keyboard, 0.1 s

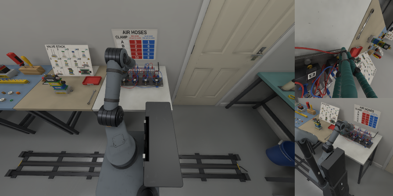R -324 631 666, -65 76 8, -40 -26 -88, 15. Base. Head -89 52. Camera 1549, 0 79 62, 100 0 0

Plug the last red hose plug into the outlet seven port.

> d10 r13 w7 i3 q4 l4 x14
